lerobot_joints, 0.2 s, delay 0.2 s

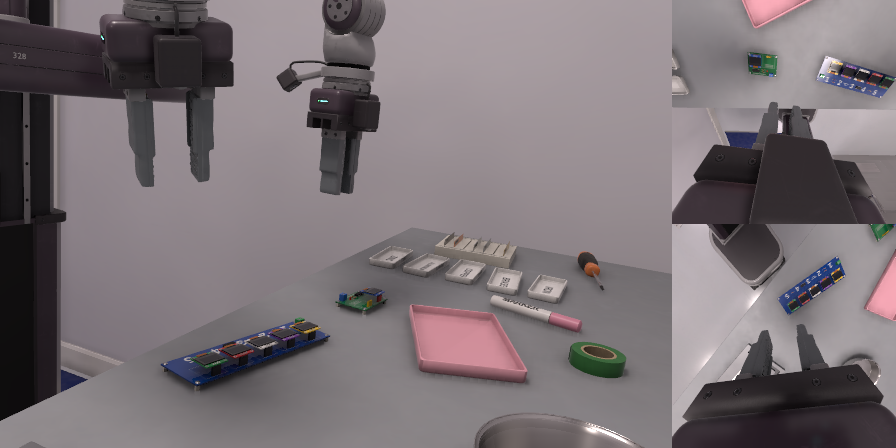R joints -3 30 27 91 18 40 17, 442 -123 218, -11 20 -97, 49 86 12, 36. L joints 0 29 27 105 0 19 -2, 413 189 179, 0 0 -100, -4 -100 0, 19. Torso joints 876. Camera 839 -476 284, -53 83 -20, 83 55 9
{"right_j1.pos": -3.1, "right_j2.pos": 29.5, "right_j3.pos": 26.8, "right_j4.pos": 91.2, "right_j5.pos": 18.4, "right_j6.pos": 39.7, "right_j7.pos": 17.1, "right_grip.pos": 39, "left_j1.pos": 0.0, "left_j2.pos": 29.3, "left_j3.pos": 26.7, "left_j4.pos": 104.7, "left_j5.pos": -0.1, "left_j6.pos": 19.3, "left_j7.pos": -2.0, "left_grip.pos": 21, "t1.pos": 875.6}

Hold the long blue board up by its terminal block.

{"right_j1.pos": -2.2, "right_j2.pos": 34.3, "right_j3.pos": 28.6, "right_j4.pos": 88.6, "right_j5.pos": 31.7, "right_j6.pos": 38.9, "right_j7.pos": 20.7, "right_grip.pos": 39, "left_j1.pos": -5.1, "left_j2.pos": 35.0, "left_j3.pos": 27.8, "left_j4.pos": 100.6, "left_j5.pos": 1.1, "left_j6.pos": 16.6, "left_j7.pos": 0.6, "left_grip.pos": 21, "t1.pos": 875.6}
